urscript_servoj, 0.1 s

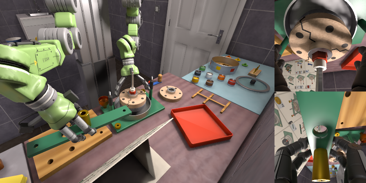R joints 29 21 70 16 85 -151 -133, 555 -363 243, 4 39 -92, -99 10 0, 26, tips 19 -22 145, 18 20 145, -18 27 146, -18 -26 146. L joints -45 -37 56 95 135 110 76, 383 -41 128, 40 -15 -91, 36 93 0, 126, tips 18 88 138, 18 -89 137, -18 -90 137, -18 89 137. Torso joints 813. Base. Camera 868 -422 590, -61 52 -59, 64 77 1
servoj([0.5143, 0.3611, 1.2152, 0.2723, 1.4906, -2.6303, -2.3270]) # right
rq_move(202) # right
set_thumb([0.019, -0.022, 0.145]) # right
set_index([0.018, 0.020, 0.145]) # right
set_middle([-0.018, 0.027, 0.146]) # right
set_ring([-0.018, -0.026, 0.146]) # right
servoj([-0.7809, -0.6520, 0.9833, 1.6500, 2.3515, 1.9126, 1.3320]) # left
rq_move(0) # left
set_thumb([0.018, 0.088, 0.138]) # left
set_index([0.018, -0.089, 0.137]) # left
set_middle([-0.018, -0.090, 0.137]) # left
set_ring([-0.018, 0.089, 0.137]) # left
set_torso([0.813])
set_base([0.000, 0.000, 0.0000])

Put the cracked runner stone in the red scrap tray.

servoj([0.5166, 0.3631, 1.2292, 0.2598, 1.5014, -2.6391, -2.3194]) # right
rq_move(233) # right
set_thumb([0.018, -0.011, 0.141]) # right
set_index([0.020, 0.004, 0.139]) # right
set_middle([-0.017, -0.004, 0.133]) # right
set_ring([-0.017, 0.003, 0.133]) # right
servoj([-0.7865, -0.6407, 0.9302, 1.6426, 2.3766, 1.8449, 1.3757]) # left
set_index([0.018, -0.088, 0.138]) # left
set_middle([-0.018, -0.087, 0.139]) # left
set_ring([-0.018, 0.087, 0.138]) # left
set_base([0.000, 0.000, 0.0001])
